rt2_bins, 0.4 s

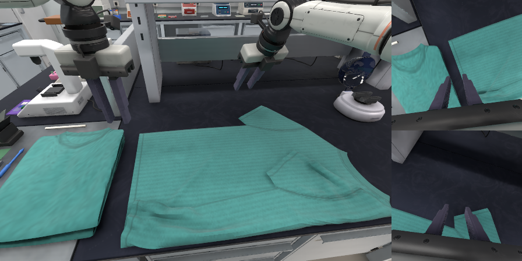R 724 -209 996, 44 11 -89, 24 -97 0, 44. L 511 176 1022, 0 0 -100, -11 -99 0, 32. Base. Head -3 41. Camera 154 -4 1282, 75 -4 -66, -5 -100 0

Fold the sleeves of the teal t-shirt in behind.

0 132 112 125 128 126 122 176 139 126 121 128 128 90 184 131 128 129 128 128
